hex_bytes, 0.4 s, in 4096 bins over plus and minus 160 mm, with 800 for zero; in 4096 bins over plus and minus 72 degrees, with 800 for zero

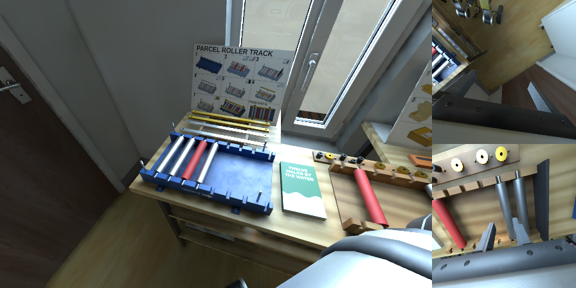R 596 333 180, -1 100 0, 96 1 -30, 37. L -428 109 84, 0 100 0, -92 0 -39, 110. Base. Head -23 44. Camera 448, 0 69 73, 100 0 0

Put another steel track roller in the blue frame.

80284C856800800800A9D800800800800800800000800800800800800
